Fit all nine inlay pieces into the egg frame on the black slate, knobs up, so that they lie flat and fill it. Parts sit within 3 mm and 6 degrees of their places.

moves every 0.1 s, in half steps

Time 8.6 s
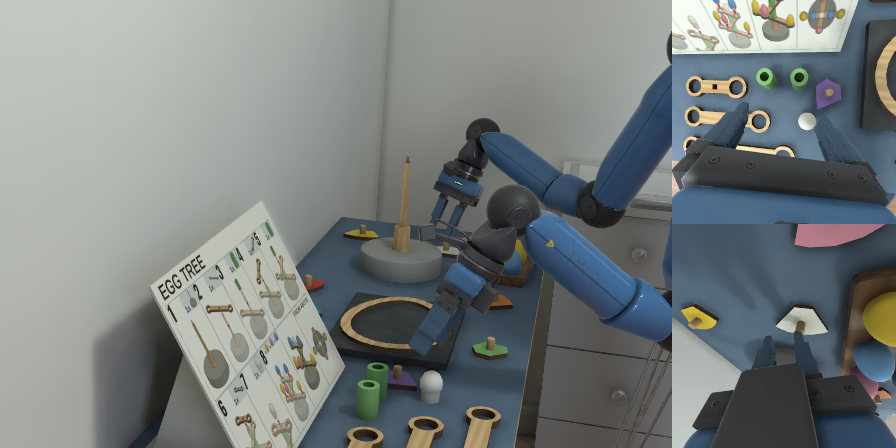C517 R562662781465593488589529465029e635627731 L535647590453588496535523591094e631636598

R505500497537430506500
R505498497539430507500
R504500498541430506500
R504500498542432503500
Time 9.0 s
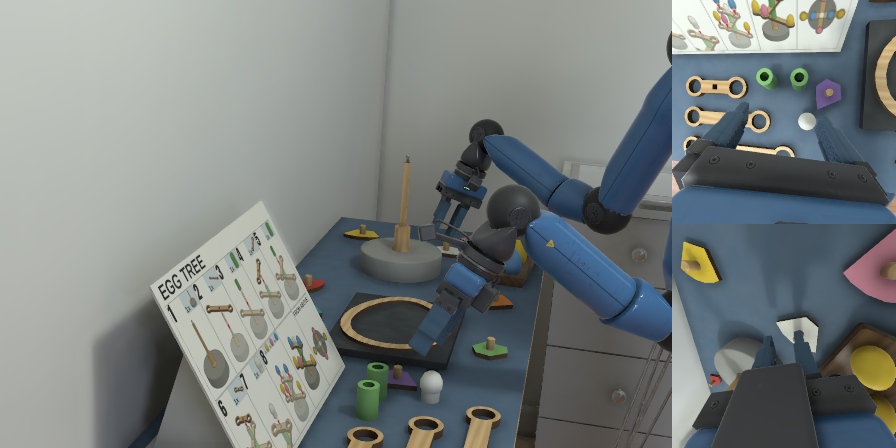C517 R563662780465594498590535525029e637629727 L535647590453588496535523591094e631636598

R504500500542434503500
R504502500543434500500
R504500500542436499500
R504500500541442497500
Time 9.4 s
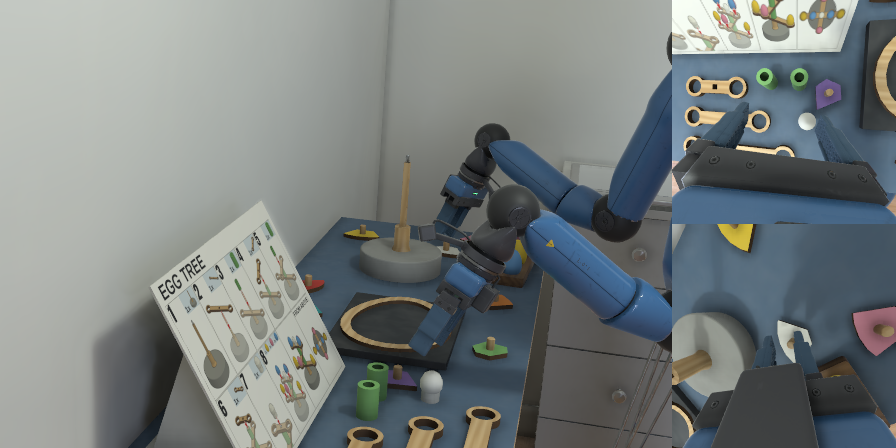C517 R564662780463592510565518574029e640632722 L535647590453588496535523591094e631636598

R503500501535454498500
R502500499529464499500
R504500498520476499500
R504502498511486499500
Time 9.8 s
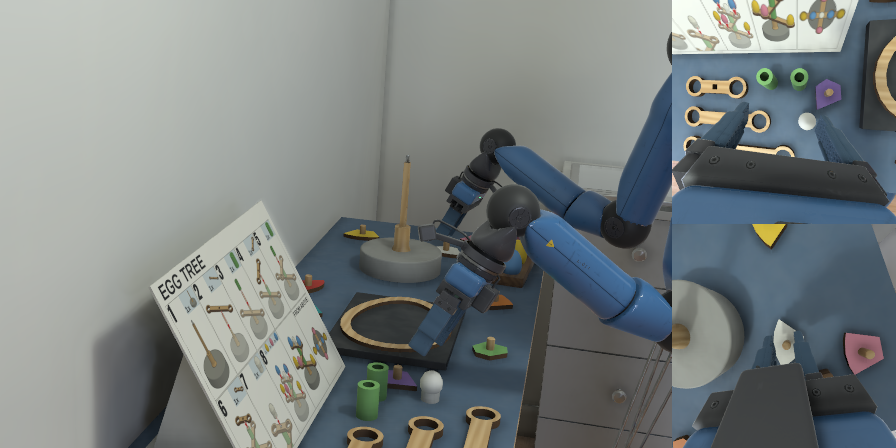C517 R565662780461590518546502589029e644633718 L535647590453588496535522591094e631636598

R502502499504492500500
R502500499502498499500
hold
hold
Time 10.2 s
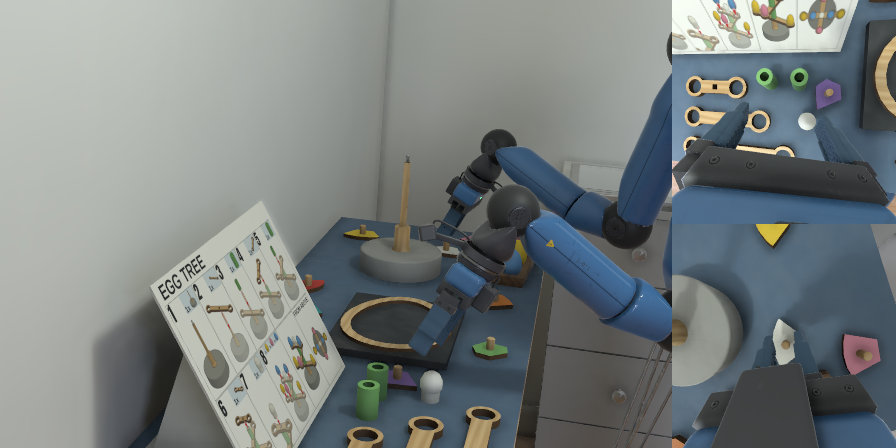C517 R565662780460590519543500590029e644634717 L535647590453588496535523591094e631636598

R500512500
R500522500
R500524500
R500520500
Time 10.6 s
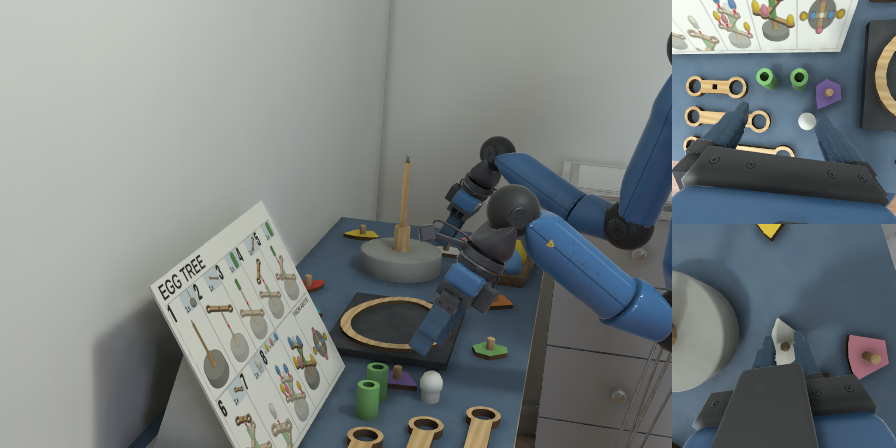C517 R565666780461590519543500590029e645634717 L535647590453588496535523591094e631636598

R500514500
R500508500
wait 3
R500500500500500500471
hold
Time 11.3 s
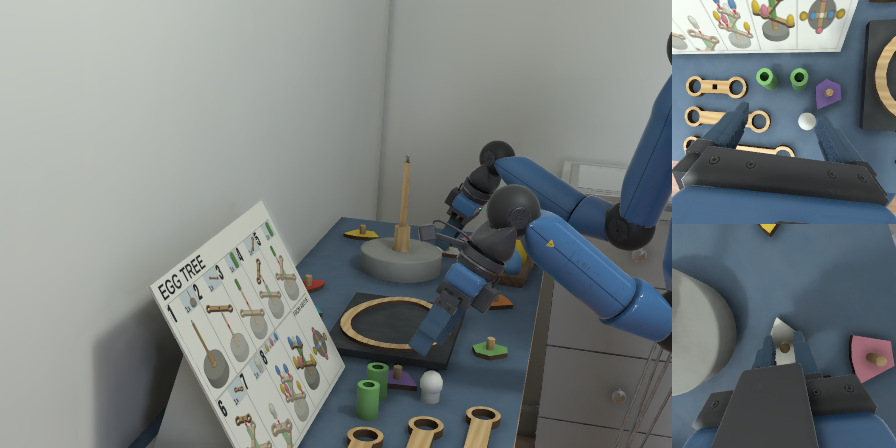C517 R565668780461590519543500590029e646634716 L535647590453588496535523591094e631636598

hold
hold
hold
hold
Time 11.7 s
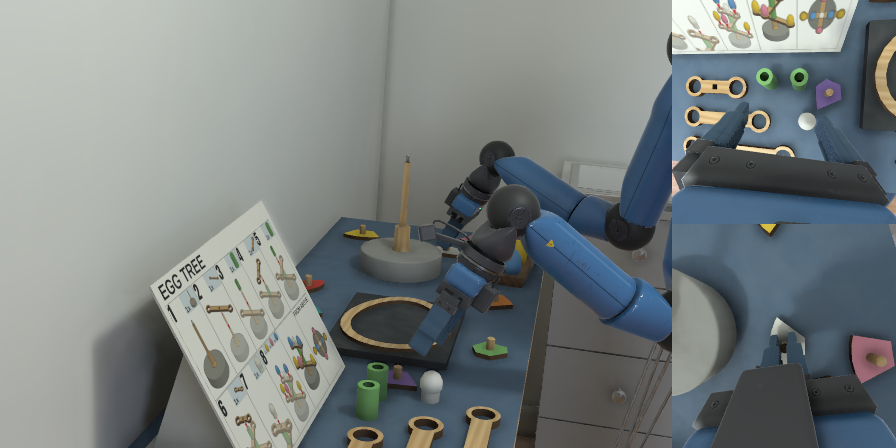C517 R565668780461590519543500590013e646634716 L535647590453588496535523591094e631636598

R500492500
R500480500
R499458494
R495434482
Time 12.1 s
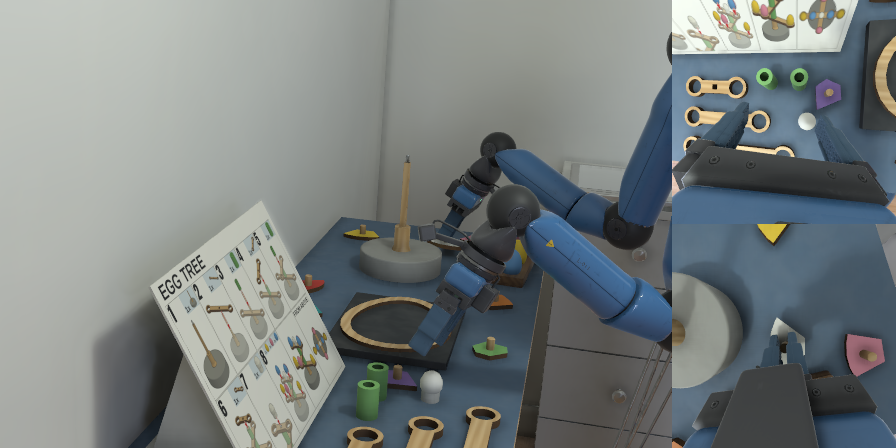C517 R565661779460590519543500590013e645634717 L535647590453588496535523591094e631636598

R490424463
R485424440
R482432421498498501500
R481442411
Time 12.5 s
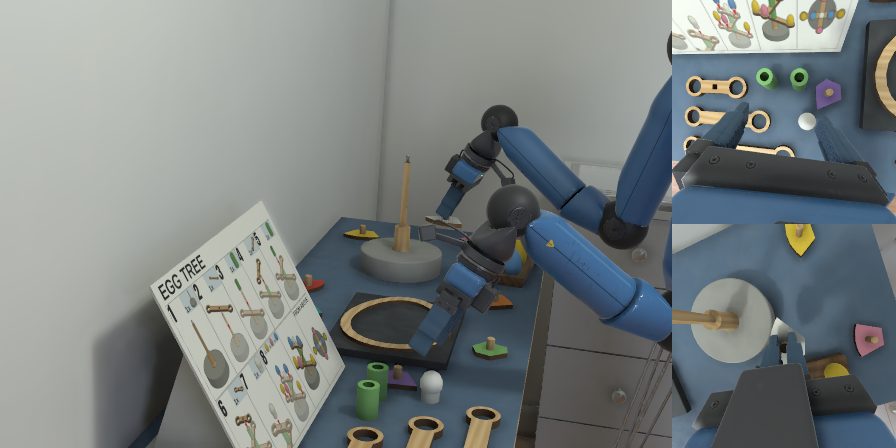C517 R561645765460590519543500590013e642633716 L535647590453588496535523591094e631636598

R484454403499498498500
R487468396499498498500
R488480394
R485492393498498501500
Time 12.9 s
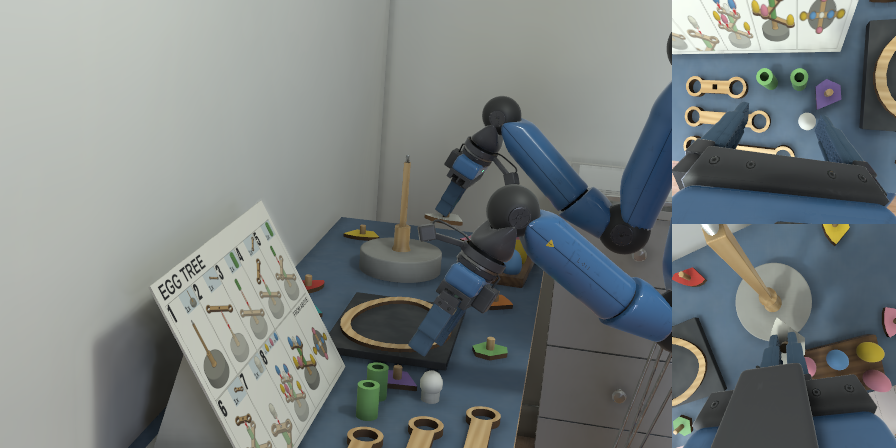C517 R558639742460590519542500591013e641634710 L535647590453588496535523591094e631636598

R479498394
R475502394500498500500
R471502396
R467502396498498501500
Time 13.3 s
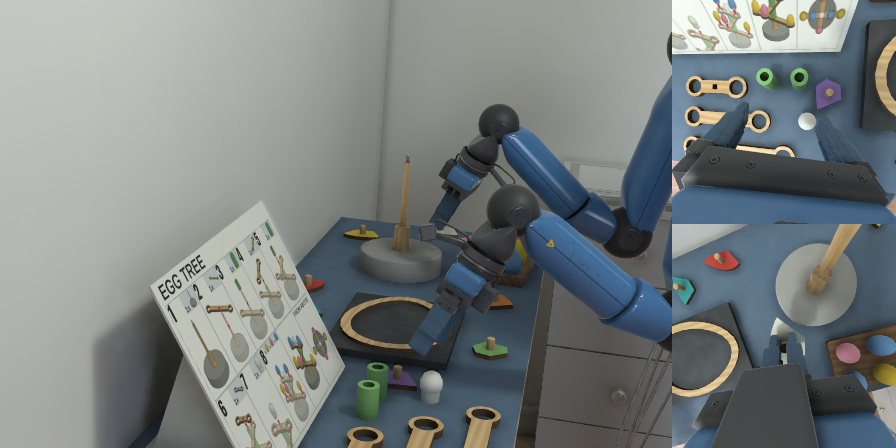C517 R553639721460590519541500591013e640634704 L535647590453588496535523591094e631636598

R463504398498496501500
R461504398
R461504398
R461504398500498500500
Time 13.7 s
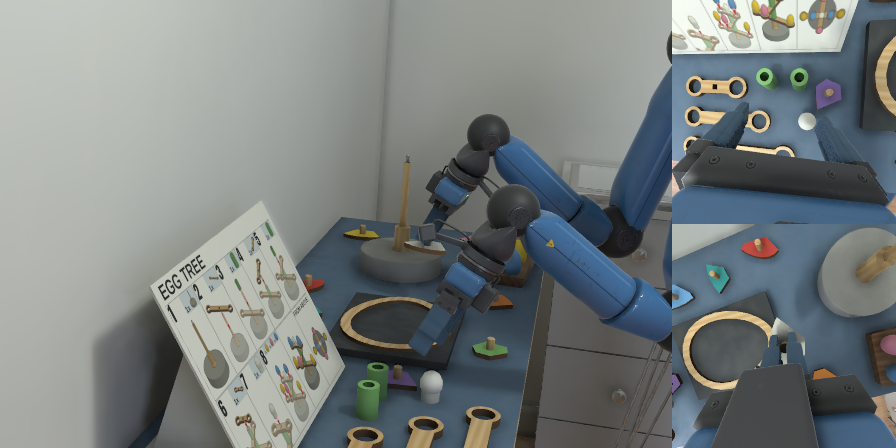C517 R544640698460590518540500592013e634632698 L535647590453588496535523591094e631636598

R461504398
R460506399498498501500
R458510400
R458512400498498501500
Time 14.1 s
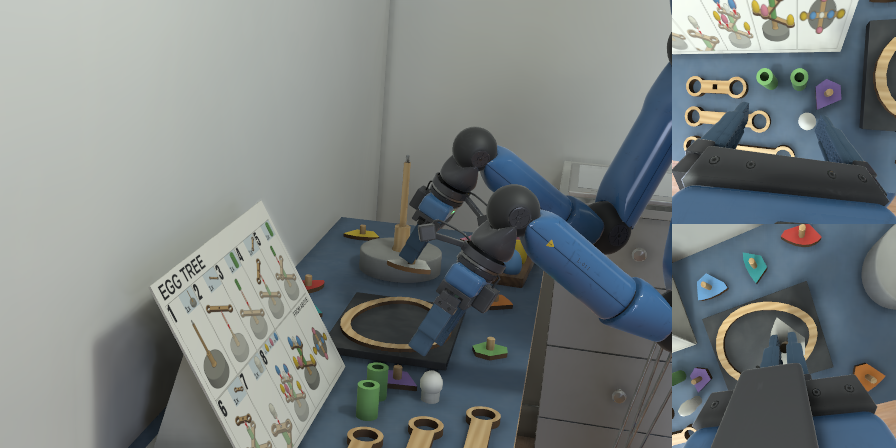C517 R534642673460590517539500592013e625628689 L535647590453588496535523591094e631636598

R459516402500496500500
R459522402
R460530408498498501500
R465540419
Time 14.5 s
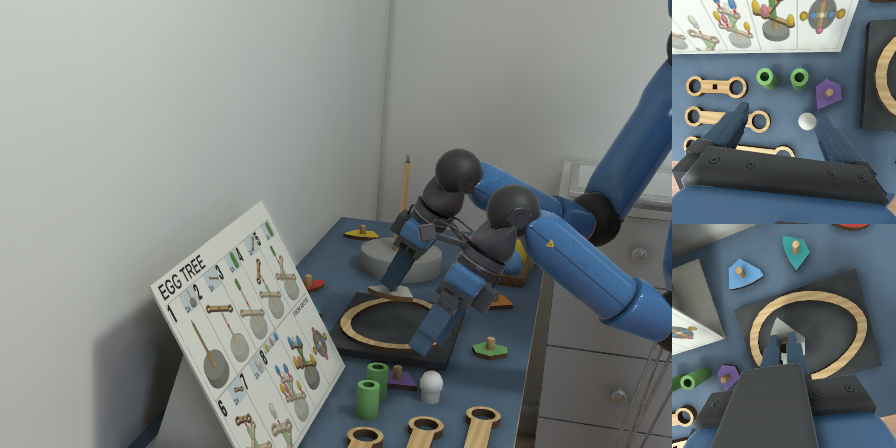C517 R525648652459590517538500593013e617621679 L535647590453588496535523591094e631636598

R474548441
R486552469
R495544489
R499530498
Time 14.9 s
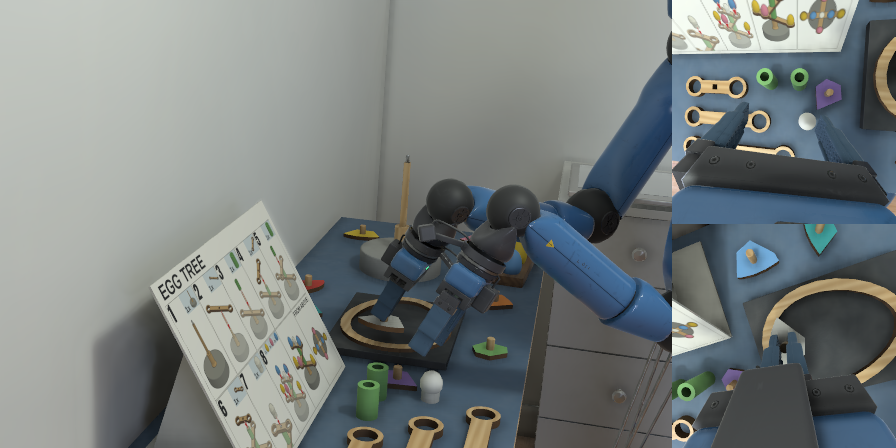C517 R522658645459590516537500593013e614619675 L535647590453588496535523591094e631636598

R500516500
R501508502
hold
hold
hold
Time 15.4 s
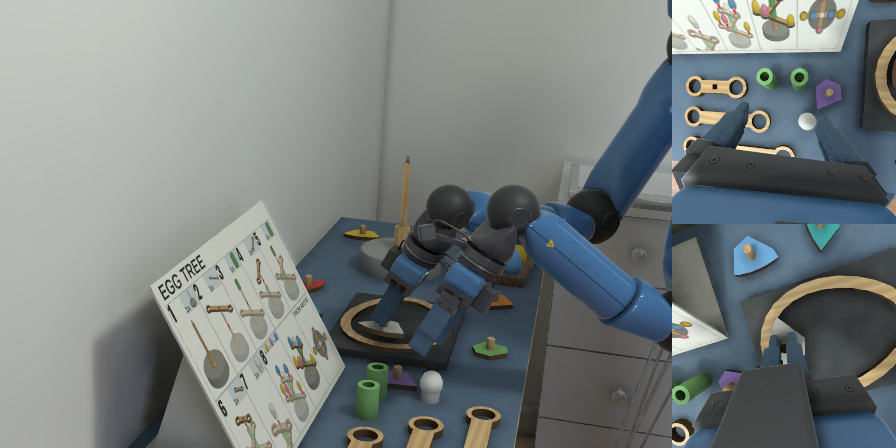C517 R522660645459590516537500593013e615619675 L535647590453588496535522591094e631636598

R501504502500498500500
R501508502
R501510502
R500510500
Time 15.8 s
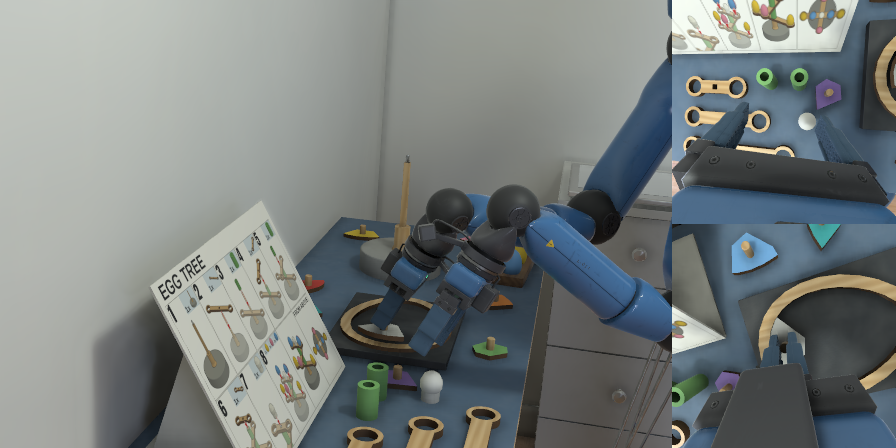C517 R522662646459590516537500593013e615619676 L535647590453588496535522591094e631636598

R499508498
R498506496
R498506496
R501506497
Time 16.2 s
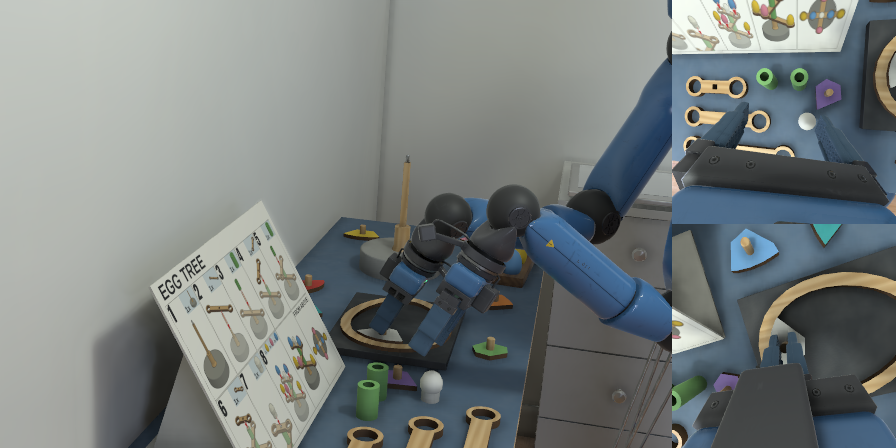C517 R522664645459590516537500593013e615619675 L535647590453588496535522591094e631636598

R501504497
hold
hold
R500500500500500500515
hold
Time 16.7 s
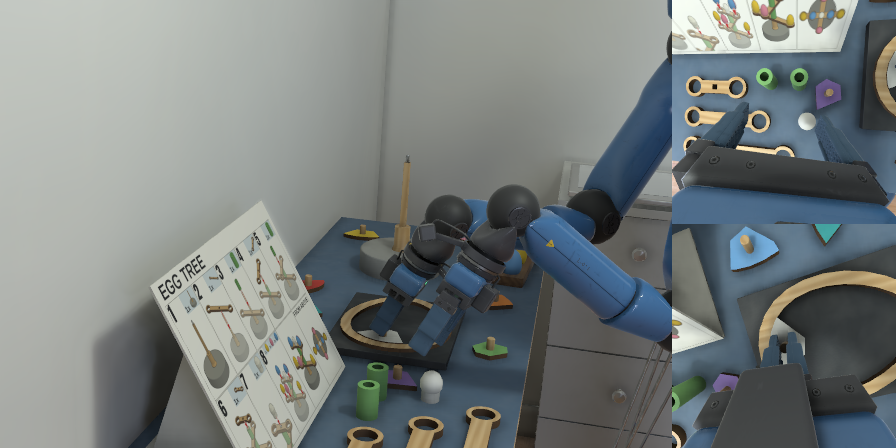C517 R522664645459590516536500593013e615619675 L535647590453588496535523591094e631636598

hold
hold
hold
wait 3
R500486500
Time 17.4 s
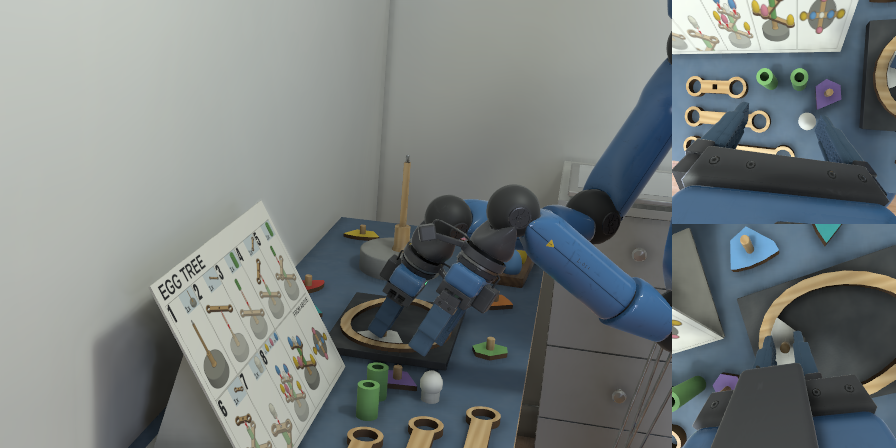C517 R522664645459590516536500593028e615619675 L535647590453588496535522591094e631636598

R501472502
R505458509
R509448522
R520446548500496500500
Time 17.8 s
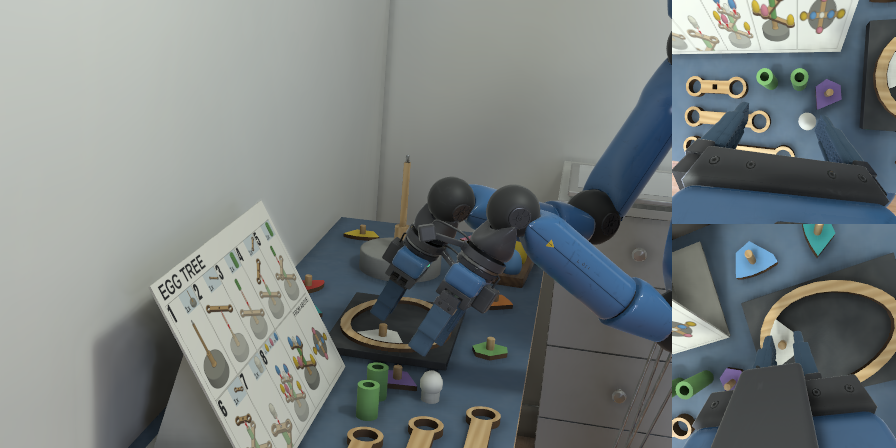C517 R523655647459590516536500593028e615620676 L535647590453588496535522591094e631636598

R530454572500494500500
R536466587500494500500
R537474593501492502500
R538480595503490501500
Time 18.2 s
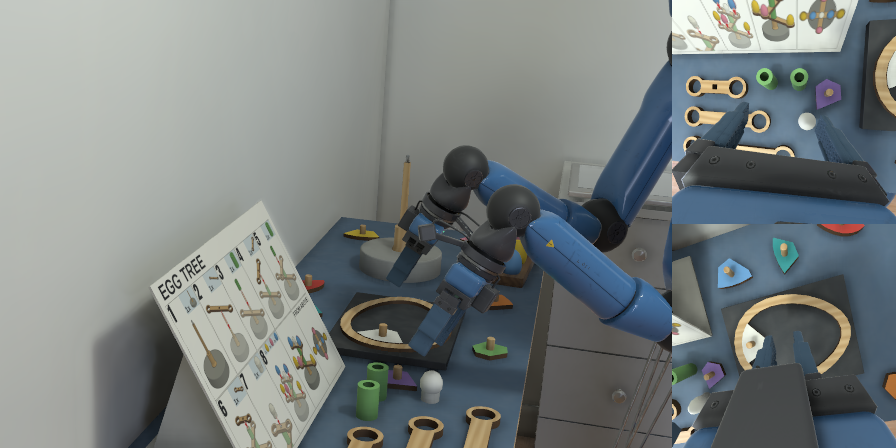C517 R530647665457589513531501595028e623626686 L535647590453588496535522591094e631636598

R539484597503488501500
R539488597501488502500
R537490598501490502500
R536490596501490502500
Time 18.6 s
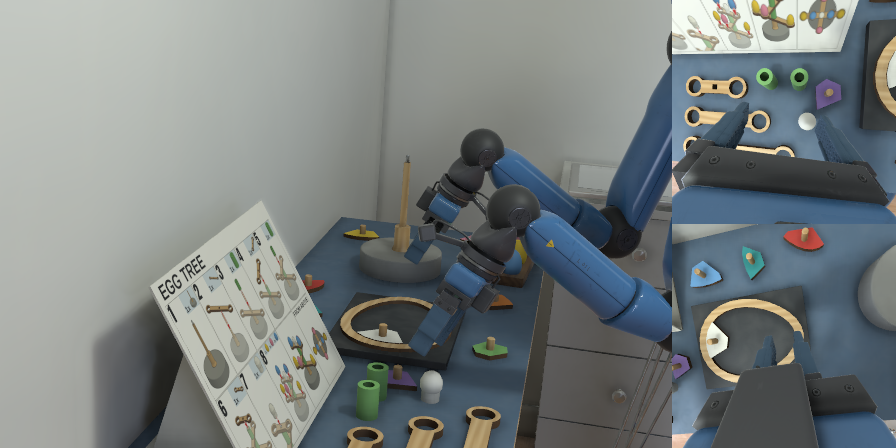C517 R539644686455589510522501597028e633632696 L535647590453588496535522591094e631636598

R536492596502488499500
R536494596502488499500
R536496596501490502500
R536496596501490502500
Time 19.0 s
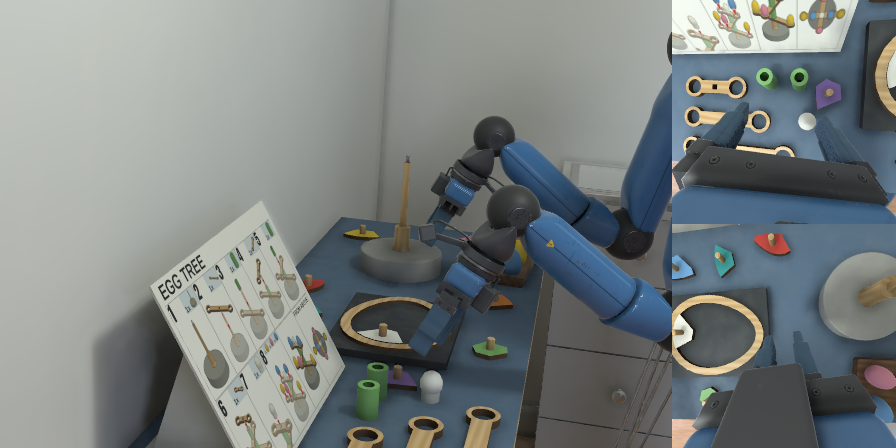C517 R546643705454589506514501599028e641634703 L535647590453588496535522591094e631636598

R536496596501488502500
R536498596501488502500
R536500596503490501500
R535500594502490499500
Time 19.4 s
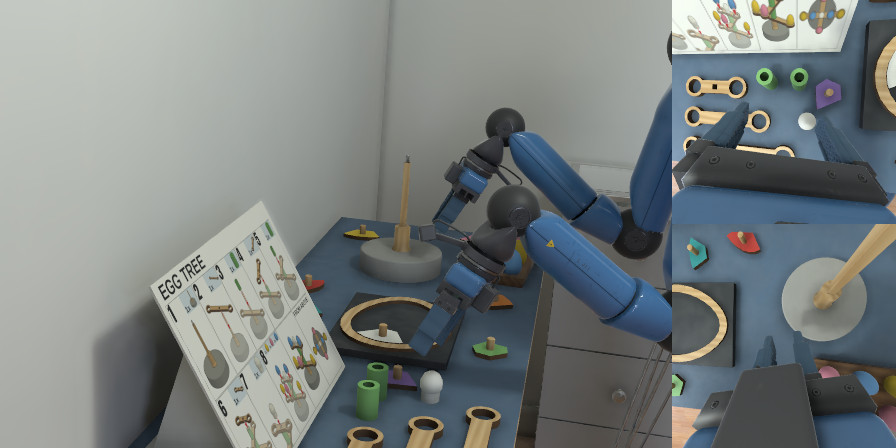C517 R554642727452588502505501600028e646635707 L535647590453588496535522591094e631636598

R535498594500488500500
R536498596501488502500
R536500596501490502500
R538502595500490500500
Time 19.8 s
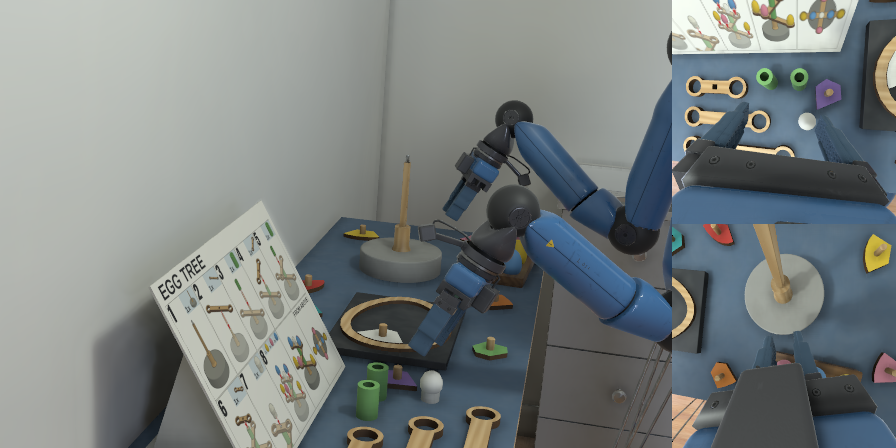C517 R563642751451587497495500600028e646634713 L535647590453588496535522591094e631636598

R540502594502488499500
R540502594503488501500
R540504594501490502500
R540508594500490500500
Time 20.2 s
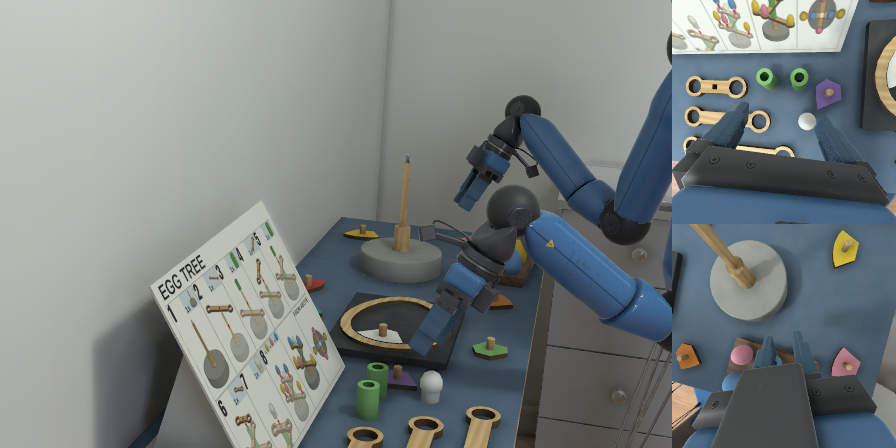C517 R572643772451587493486500599028e645632723 L535647590453588496535522591094e631636598

R540512594500488500500
R539520593500490500500
R539528588500492500500
R534542575501492502500
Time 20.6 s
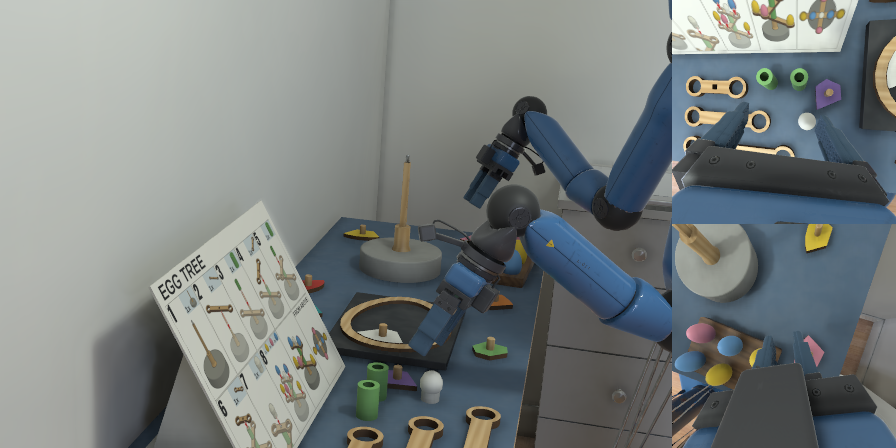C517 R581647792451587488478501597028e644629735 L535647590453588496535522591094e631636598

R527554561
R517554536502498499500
R508550516
R502538504
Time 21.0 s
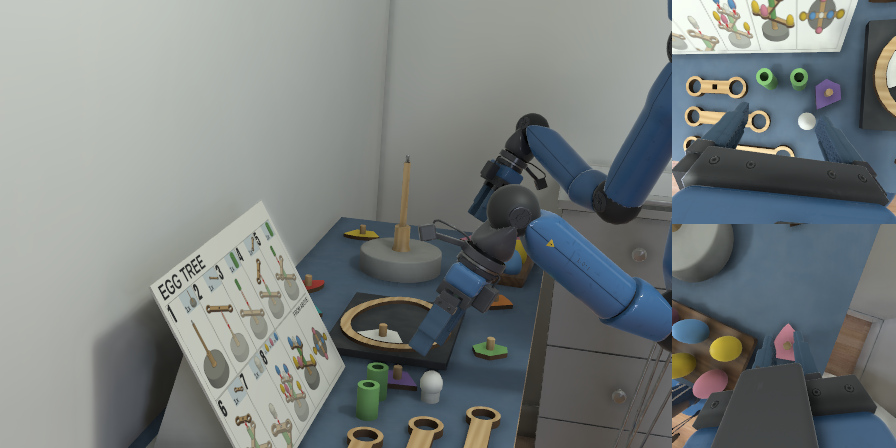C517 R585657801451586487475501597028e645627738 L535647590453588496535523591094e631636598

R500522500
R500510500
hold
hold
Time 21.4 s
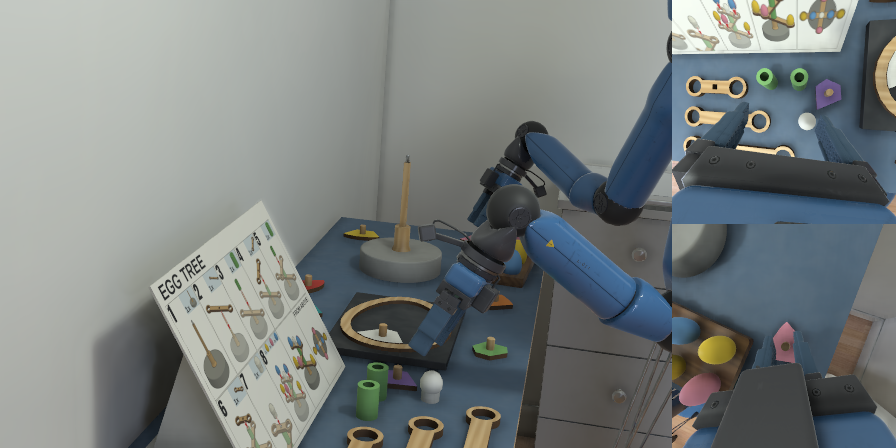C517 R585662802451586487475500597028e646628738 L535647590453588496535523591094e631636598

hold
R499508498
R501520497
R502522499
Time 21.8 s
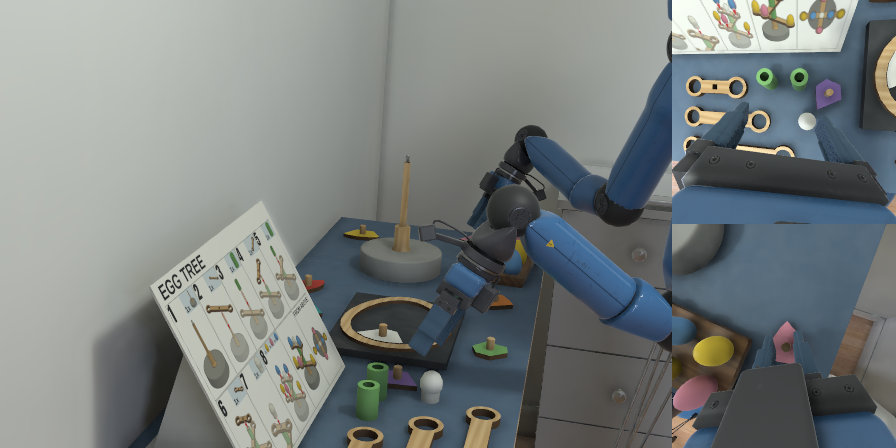C517 R585665801451586487475500597028e646628737 L535647590453588496535522591094e631636598

R501518502
R500514500
R500508500
R500504500
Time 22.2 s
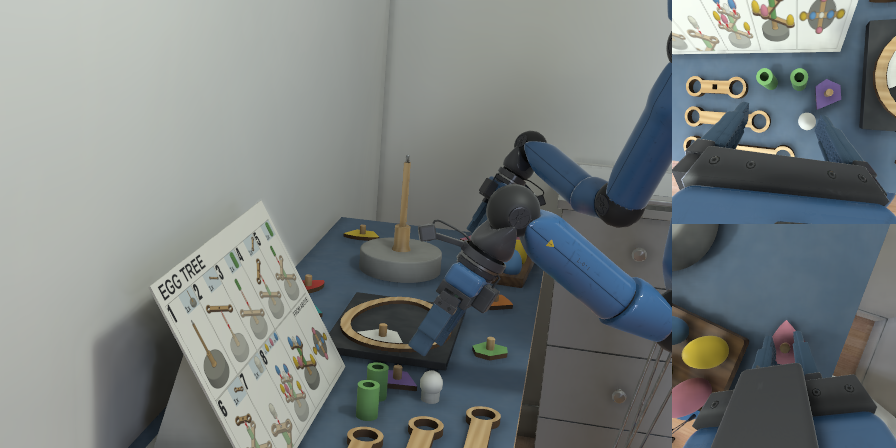C517 R585668801451586487475500597028e646628737 L535647590453588496535523591094e631636598

hold
hold
R500498500500500500472
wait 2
R500500500
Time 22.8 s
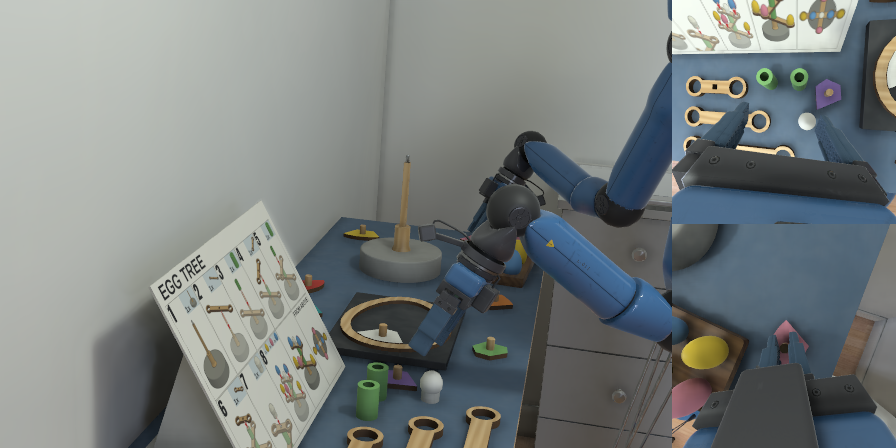C517 R585668802451586487475500597013e646628737 L535647590453588496535523591094e631636598

hold
hold
R500498500
R500488500
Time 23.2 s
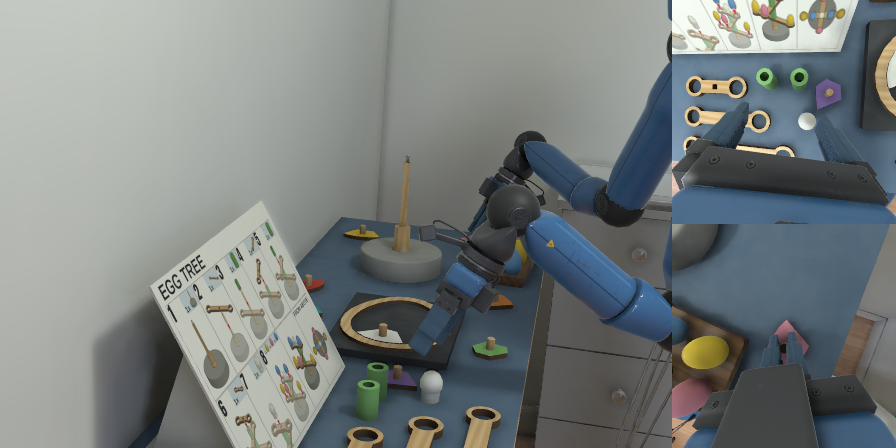C517 R585667802451586487475500597012e646628737 L535647590453588496535523591094e631636598

R499470498
R497444495500502500500
R494422488
R486414469500506500500
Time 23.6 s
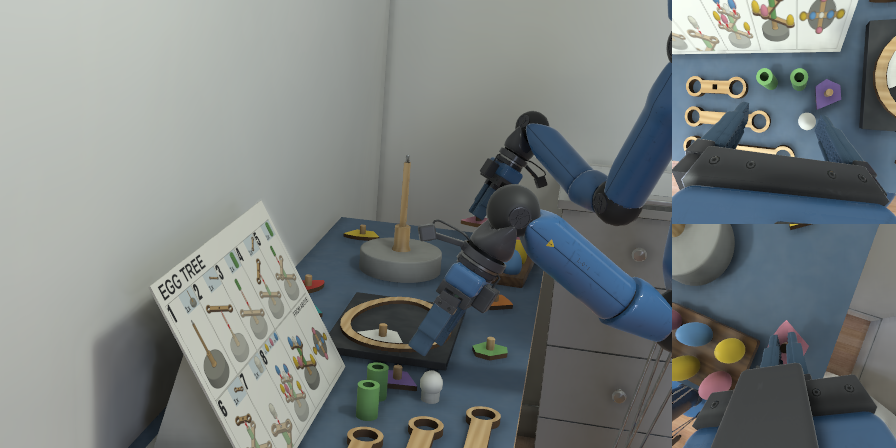C517 R584654800451587489477500597012e645628737 L535647590453588496535523591094e631636598

R477418447500512500500
R467436427498516501500
R461454415498518501500
R459472407498520501500
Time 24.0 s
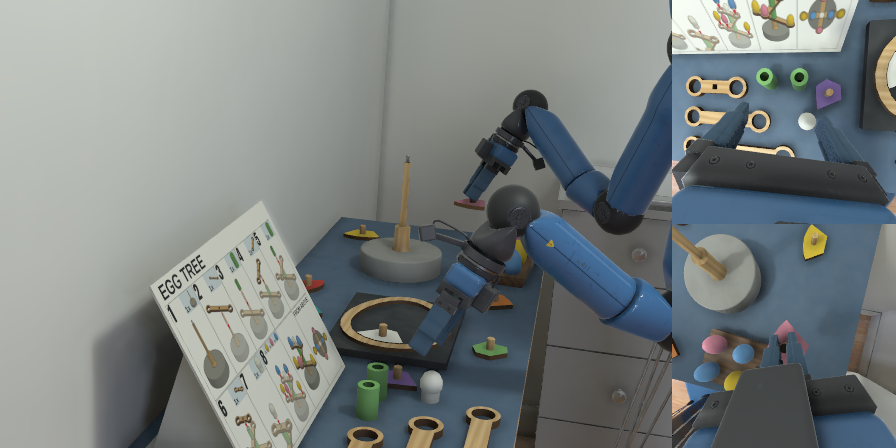C517 R577641783450587495490500599012e644630730 L535647590453588496535523591094e631636598

R458484405498522501500
R458492405500522500500
R459496402500520500500
R459496402498520501500
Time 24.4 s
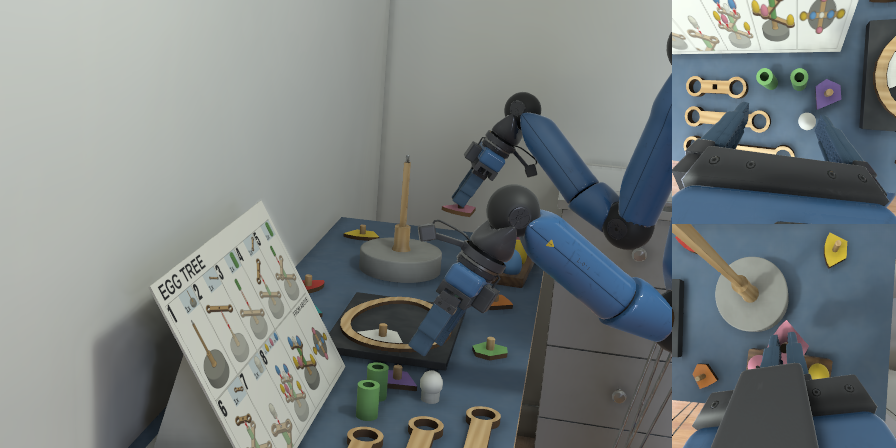C517 R567639761450587504507500600012e645634717 L535647590453588496535523591094e631636598

R460496404498522501500
R460498404500522500500
R460498404500522500500
R458500405498522501500
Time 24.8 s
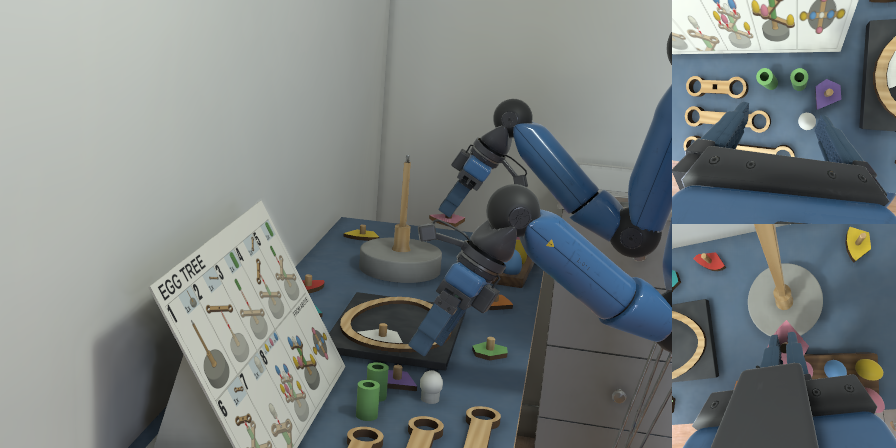C517 R558639740452587512524500597012e646635709 L535647590453588496535523591094e631636598

R455500404498522501500
R453502405500522500500
R452502408500522500500
R452502408498522501500
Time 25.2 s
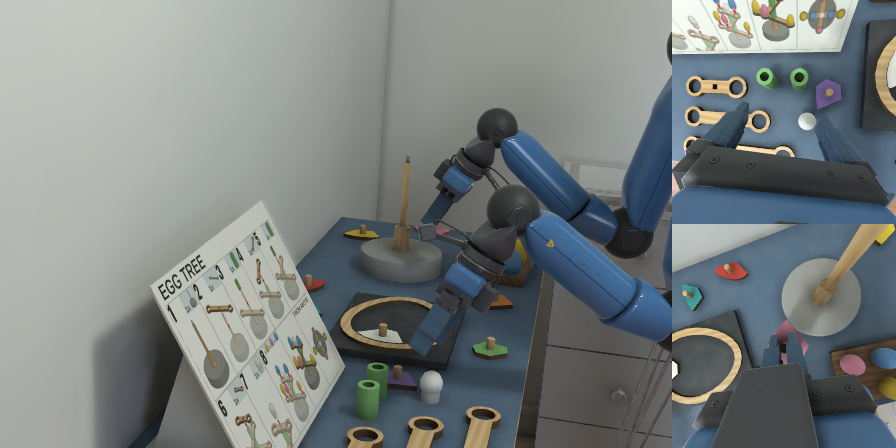C517 R547639719455587521541499591012e641634704 L535647590453588496535523591094e631636598

R452504408498522501500
R452504408498522501500
R452504406500522500500
R452506406500522500500
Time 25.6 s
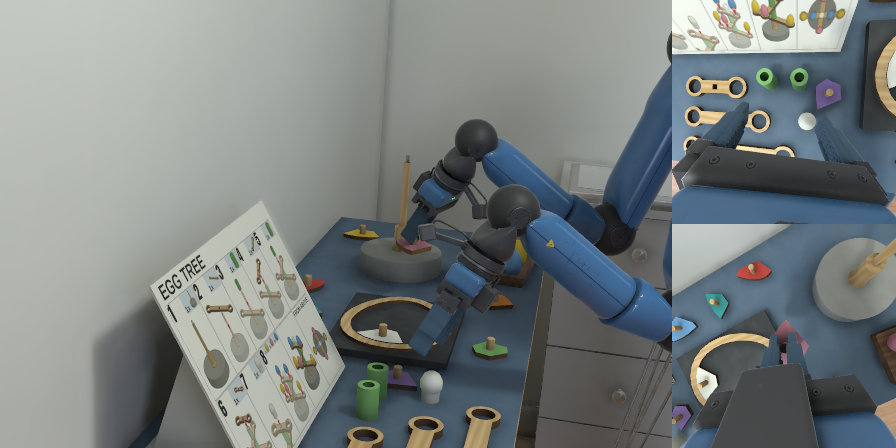C517 R538640701458587528554499584012e630631696 L535647590453588496535523591094e631636598

R452508408498522501500
R453512409498522501500
R453514409498522501500
R453520409500522500500
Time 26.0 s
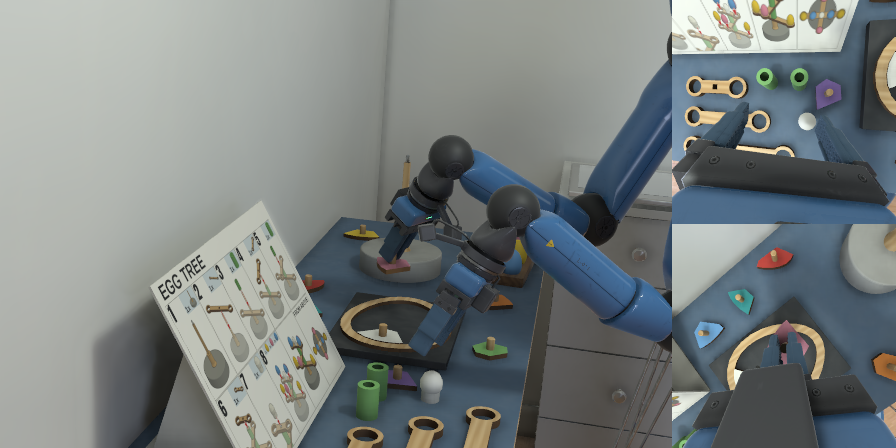C517 R527643680464587534568500573012e617623686 L535647590453588496535523591094e631636598

R456526410500520500500
R458534418499514503500
R464544431498508501500
R477550456498504501500
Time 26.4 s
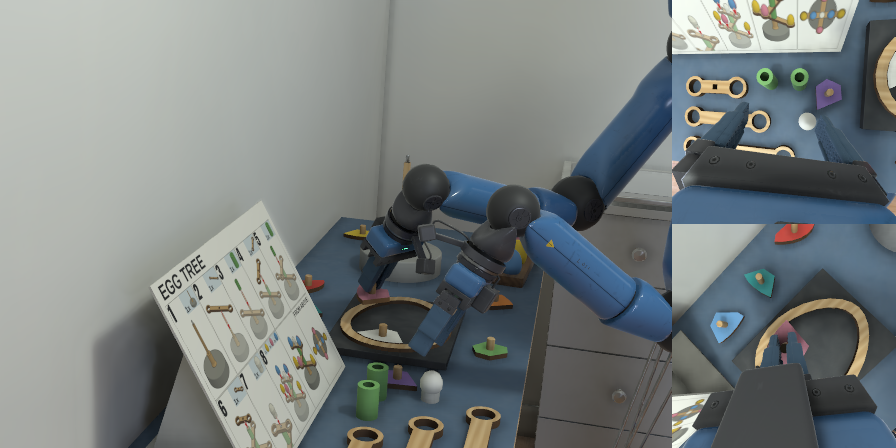C517 R517652660468586539577499564012e607613674 L535647590453588496535523591094e631636598

R490550480
R495538496
R500522500
R501512502
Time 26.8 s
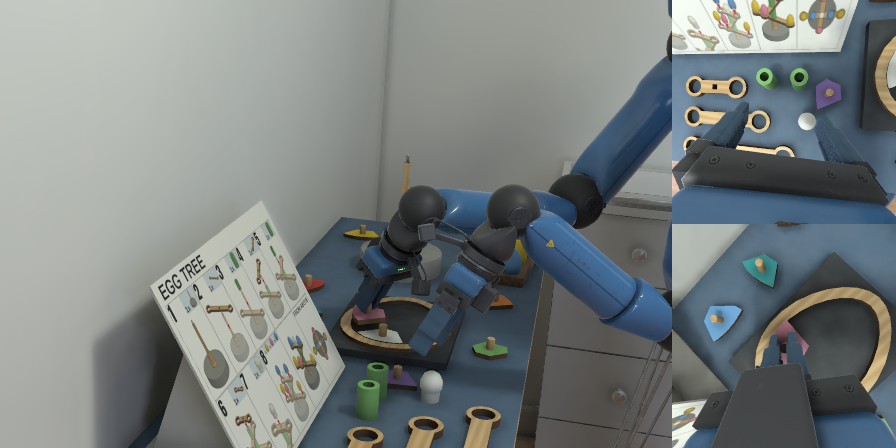C517 R516659659468586539577500564012e606612673 L535647590453588496535523591094e631636598

hold
R500502500
R500500500
hold
hold
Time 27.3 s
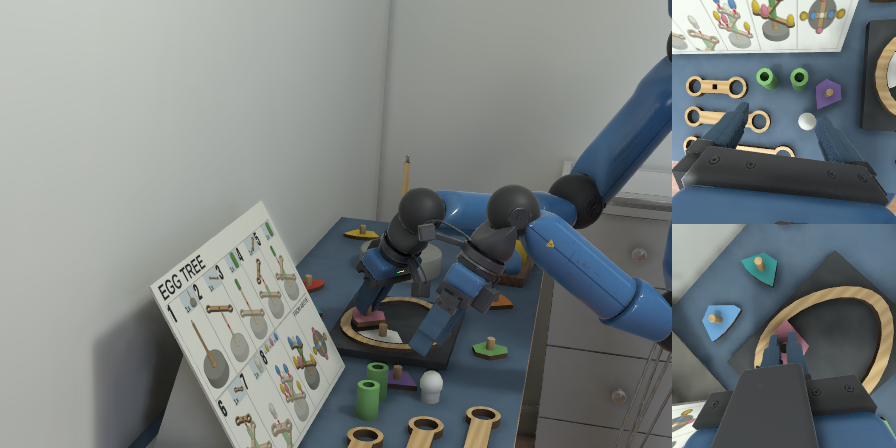C517 R516660659468586539577500564012e606612673 L535647590453588496535522591094e631636598

R502502499
R502506499
R502510499
R502510499
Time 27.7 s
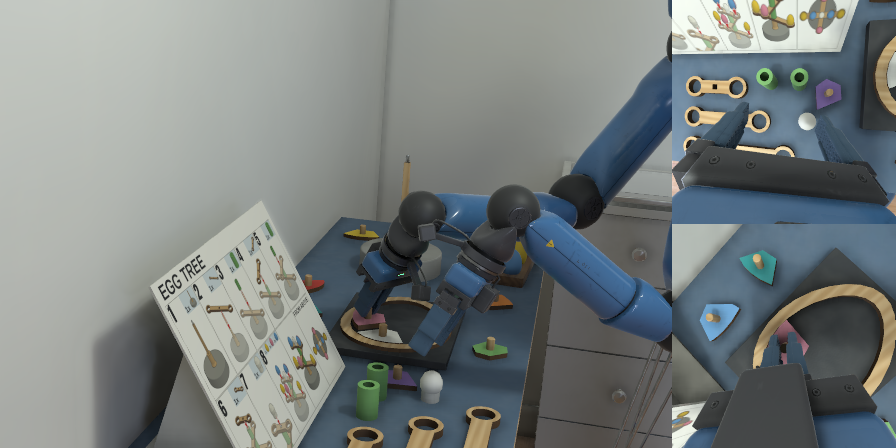C517 R516662659468586539577500564012e606612673 L535647590453588496535522591094e631636598

R499510498
R496508497
R495506496
R498506496
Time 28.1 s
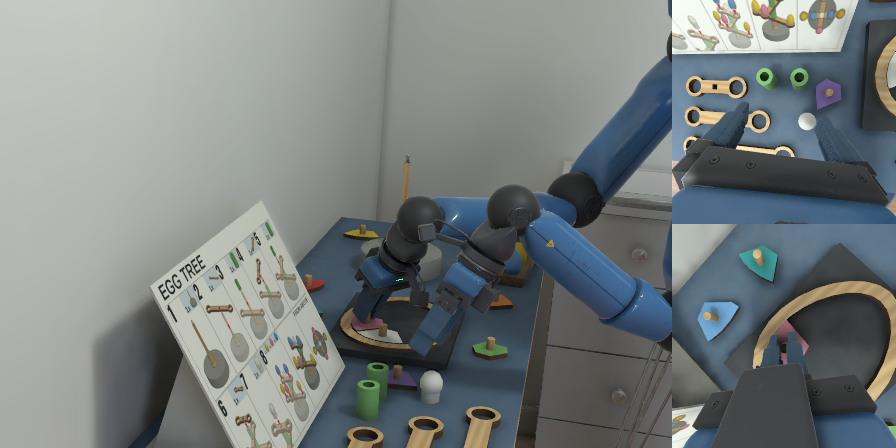C517 R516663658468586539577500564012e606611673 L535647590453588496535522591094e631636598

hold
hold
R500500500
hold
R500500500500500500516
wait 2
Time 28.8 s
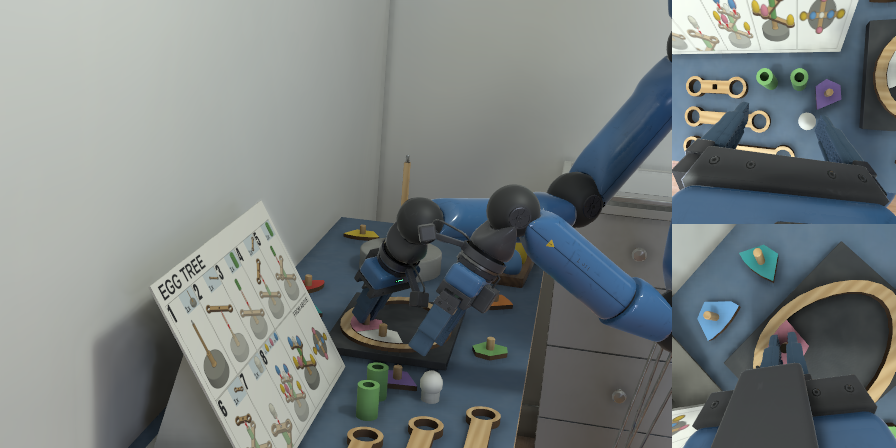C517 R516664658468586539577500564013e605611673 L535647590453588496535522591094e631636598

hold
hold
hold
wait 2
R500486500
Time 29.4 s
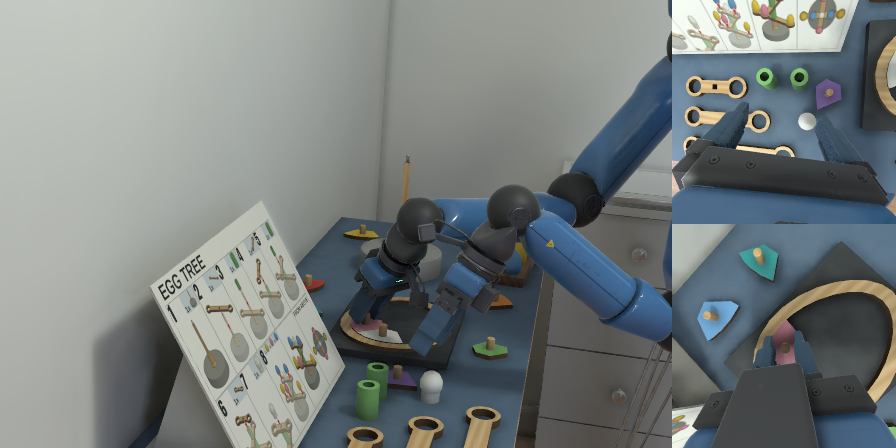C517 R516663658468586539577500564028e605611673 L535647590453588496535522591094e631636598

R501472502
R501452511
R499436525500498500500
R497432551499496498500
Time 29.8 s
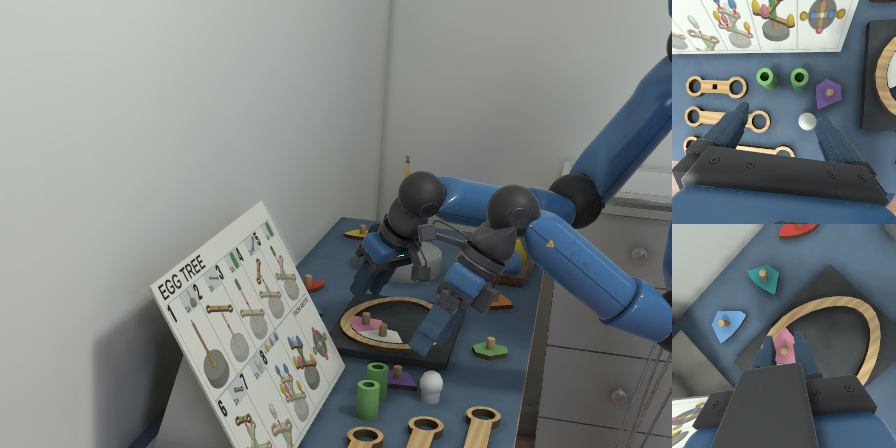C517 R516654661467586538576500565028e606612674 L535647590453588496535522591094e631636598

R496438576501494497500
R497446589503490496500
R498454596502486495500
R496458597502486495500
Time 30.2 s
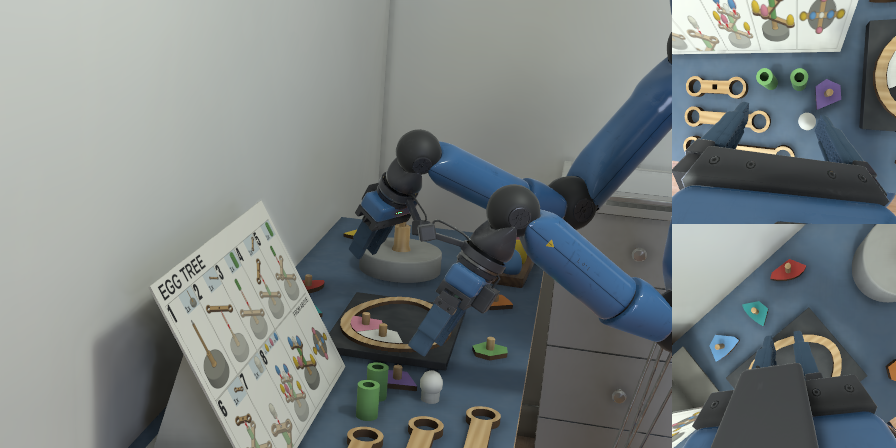C517 R515640682467587535570498571028e606615683 L535647590453588496535522591094e631636598

R498460596501486497500
R498460598501486497500
R498460598501484497500
R497460598499484498500
